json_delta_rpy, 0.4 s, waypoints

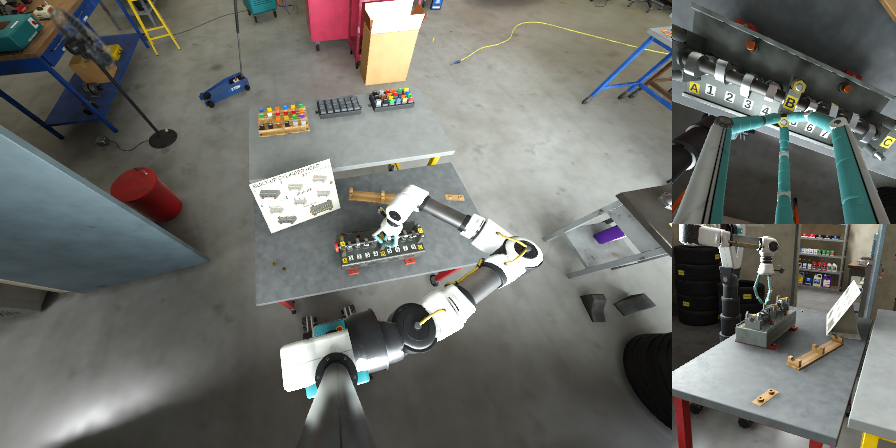R 385 -330 183, 0 0 -100, -18 -98 0, 12, tips 0 -12 198, 10 6 199, -11 7 199. Base. Camera 43 -26 1139, 45 -10 -89, -23 -97 -1

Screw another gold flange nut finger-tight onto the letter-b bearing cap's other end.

{"arm": {"position": {"x": -0.8, "y": 0.0, "z": -0.4}, "rotation": {"roll": 0.0, "pitch": 0.1, "yaw": -61.9}, "grip": 0.00, "thumb": {"thumb_x": 0.0, "thumb_y": 13.0, "thumb_z": -4.5}, "index": {"index_x": -20.0, "index_y": -10.0, "index_z": -8.0}, "middle": {"middle_x": 17.0, "middle_y": -11.5, "middle_z": -7.5}}, "base": {"forward": 0.0, "left": -0.1, "turn_left": 0.0}}
